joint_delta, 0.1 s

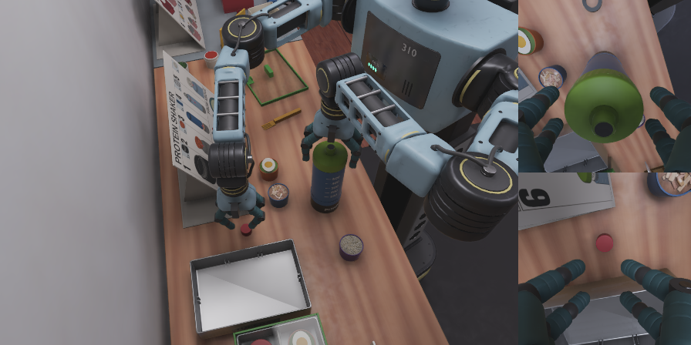R joints 88 6 -99 64 -89 82 91, 543 -9 106, 0 0 -100, -84 54 0, 33, tips 19 -26 130, 19 23 129, -19 24 130, -19 -23 130. L joints 101 27 -90 128 -81 87 -125, 312 17 205, 1 1 -100, -69 72 0, 87, tips 19 52 131, 19 -52 131, -19 -52 131, -19 52 131. Torso joints 758. Base. Camera 694 421 877, -26 -54 -80, -85 53 -8

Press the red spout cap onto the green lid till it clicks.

R499500499500499499500513t500495501i500508501m500508501r500492501 L516502487500510484874501t500501500i500500500m500500500r500500500 B500500500
